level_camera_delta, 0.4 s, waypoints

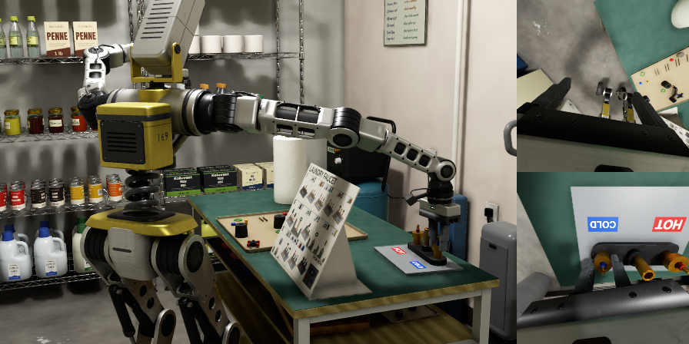R 477 520 1584, 0 100 0, -41 0 91, 30. L -312 172 2227, 0 100 0, 91 0 -41, 110. Base. Camera 581, 0 19 98, 100 2 0

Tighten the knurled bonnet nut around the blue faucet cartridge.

R500502500500503500510 L501500500 B500500500
